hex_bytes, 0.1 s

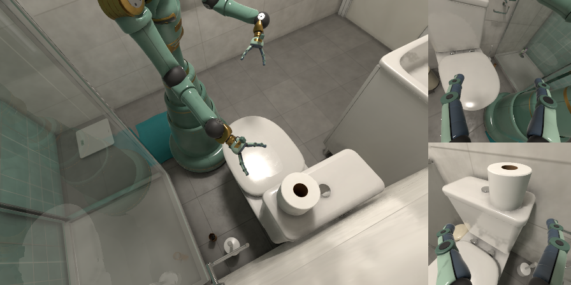R 65 669 283, 76 35 -55, -56 -8 -83, 83, tips 0 -60 90, 0 60 91. L 93 679 749, -26 48 -84, -95 -29 12, 83, tips 0 50 96, 0 -49 97. Camera 1544, -10 88 47, 99 11 0

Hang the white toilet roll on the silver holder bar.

83C81D83A7E47E9850000800800800800800800800800800800800800000800800800800800800
